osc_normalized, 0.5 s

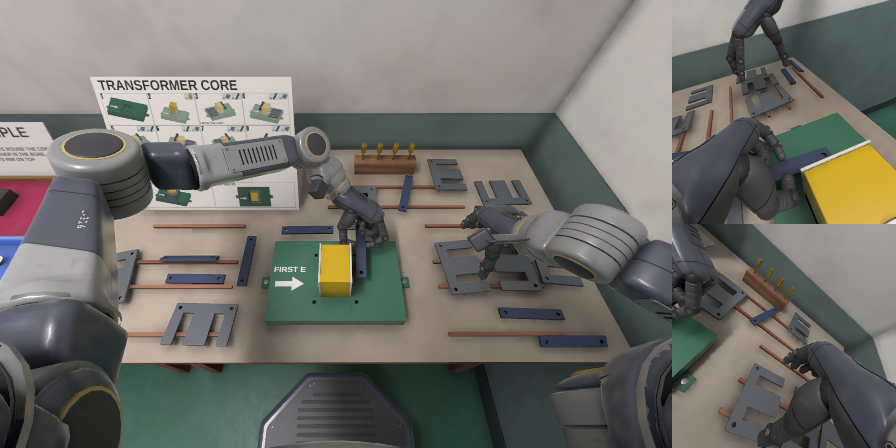R 382 -271 114, 0 0 -100, 100 0 0, 95, tips 15 -8 124, 21 102 125, 4 102 125, -13 102 122, -27 98 105. L 412 -59 60, -44 1 -90, 3 100 -1, 10, tips 18 -27 108, 19 -59 108, 6 -45 63, -10 -43 56, -22 -42 51. Base. Head 0 55. Camera 106 -1 593, 57 0 -82, 0 -100 0

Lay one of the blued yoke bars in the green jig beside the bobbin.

[0.000, 0.000, 0.000, 0.000, 0.000, 0.000, -0.98, 0.000, 0.000, 0.000, 0.000, 0.000, 0.000, 0.000, 0.000, 0.000, 0.000, 0.000, 0.000, 0.000, 0.000, 0.000, -0.003, 0.009, -0.040, 0.000, 0.000, 0.000, 1.00, 0.000, 0.000, 0.000, 0.000, 0.000, 0.000, 0.000, 0.000, 0.000, 0.000, 0.000, 0.000, 0.000, 0.000, 0.000, 0.000, 0.000, 0.000, 0.000, 0.000]
